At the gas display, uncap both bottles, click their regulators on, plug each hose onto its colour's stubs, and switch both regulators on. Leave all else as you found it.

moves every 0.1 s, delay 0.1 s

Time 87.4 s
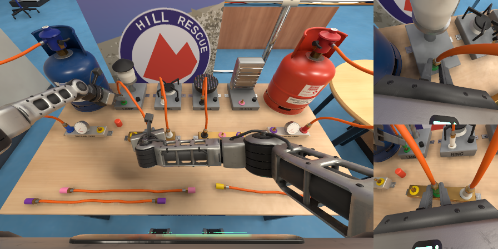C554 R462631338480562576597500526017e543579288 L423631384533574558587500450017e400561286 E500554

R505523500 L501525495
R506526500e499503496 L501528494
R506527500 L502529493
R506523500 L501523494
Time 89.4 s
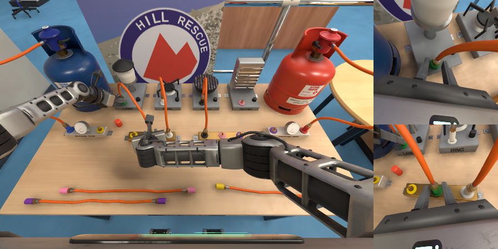C554 R462635338481564575597500525031e541579287 L423633384534575558586500450031e402563286 E500554

R503498490 L495480491e478485490
R504497486 L492469486e470476486
R505497483 L491463483
R505496481 L490458482
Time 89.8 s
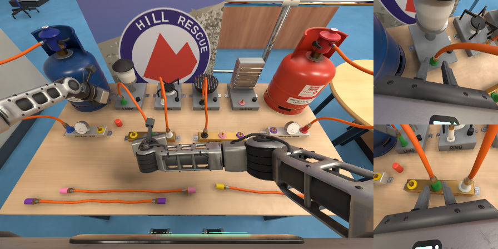C554 R464633332480564574597500525031e544581286 L420621378533574558587500450031e390554280 E500554

R506496480499499500500e509502500 L489458480499501500500
R508497479497496499500e514499503 L488460475497503502500
R512499479494492497500 L488465469494505504500
R516501480489487495500 L488478463489509506500
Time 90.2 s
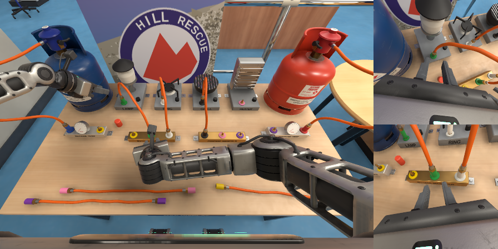C554 R467632324478566572596500529031e548581286 L415606370533577555585501448031e382546273 E500554

R518503481484482492503 L488492459486512509500
R518505484482479491500 L489504459485513511500
R518505485483479490504 L490511459484514513500
R518505485483479488500e513477518 L491514458484515514500
